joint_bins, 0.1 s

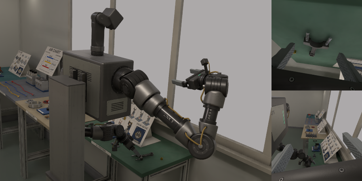R joints 17 56 43 130 -69 56 -108, 323 -315 618, 10 99 -7, 94 -7 33, 110. L joints -18 -5 -33 107 35 -48 -22, 391 70 56, 63 -12 -77, 19 98 0, 93. Torso joints 934. Base. Camera -778 -1217 920, 64 72 -26, 75 -65 6

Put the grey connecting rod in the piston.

128 128 128 128 128 128 128 255 130 128 129 123 123 130 133 217 128 128 128 128
